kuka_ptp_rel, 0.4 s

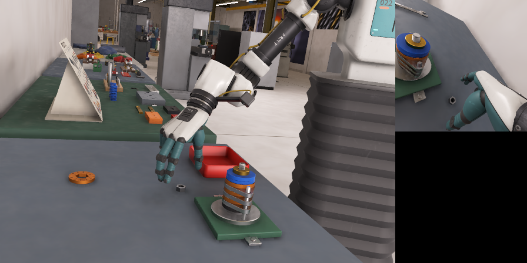R joints -4 36 103 14 -65 37, 427 -445 48, -1 -1 -100, 90 -43 0, 96, tips 15 -12 123, 24 105 124, 6 103 125, -10 40 66, -21 39 60. Torso joints 414. Base. Camera 1173 -292 333, -95 -17 -25, -20 97 11

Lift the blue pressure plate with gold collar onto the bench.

PTP_REL {A1 -0.07, A2 1.75, A3 2.26, A4 1.23, A5 -2.01, A6 1.10}
GRIP(76.5)
SET_thumb({thumb_x -0.1, thumb_y 15.9, thumb_z 0.7})
SET_index({index_x -0.1, index_y -15.6, index_z 1.0})
SET_middle({middle_x -0.2, middle_y -11.2, middle_z 0.2})
